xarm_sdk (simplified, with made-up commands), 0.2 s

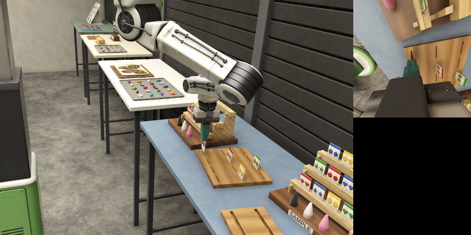R 617 46 86, 0 0 -100, 99 -16 0, 1. Base. Camera 50 -1043 671, 35 86 -38, 93 -36 5
arm.set_servo_cartesian([617.1, 46.1, 86.2, 180.0, -0.3, 80.6])
arm.set_gripper_position(7)
base.move(0.0, 0.0, 0.0)

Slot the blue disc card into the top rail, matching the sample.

arm.set_servo_cartesian([619.8, 76.8, 122.9, 180.0, -1.3, 82.1])
arm.set_gripper_position(0)
base.move(0.1, 0.0, 0.0)
